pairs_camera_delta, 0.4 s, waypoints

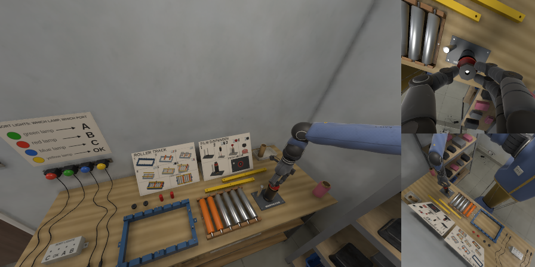R 448 287 792, 0 81 59, 84 -32 44, 31, tips 0 -31 176, 15 23 176, -15 23 176. Base. Camera 878, -1 -81 -58

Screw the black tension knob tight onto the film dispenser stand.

position x=-2 y=+0 z=-1 rotation rx=+0.1 ry=+18.2 rz=+13.0 grip=-19 thumb thumb_x=+0 thumb_y=+30 thumb_z=-11 index index_x=+0 index_y=-18 index_z=-6 middle middle_x=+0 middle_y=-19 middle_z=-6 | base forward=+0 left=+0 turn_left=+0.0
